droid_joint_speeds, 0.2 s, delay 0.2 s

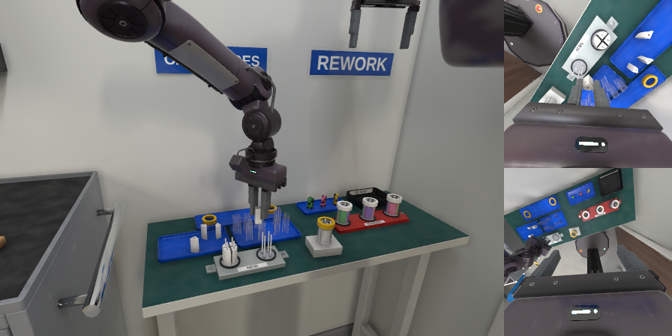R joints 153 -5 -137 100 -25 54 -160, 443 30 496, 0 0 -100, 0 -100 0, 110. L joints 44 65 -79 105 -63 -25 79, 356 301 121, 0 0 -100, 68 73 0, 20. Torso joints 923. Base. Camera -216 367 439, 94 -8 -34, -8 -100 2

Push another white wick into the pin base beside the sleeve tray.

[0.00, 0.00, 0.00, 0.00, 0.00, 0.00, 0.00, 0.00, -0.06, -0.07, -0.03, -0.08, 0.10, -0.05, 0.02, 0.83, 0.000, 0.000, 0.000, 0.00]
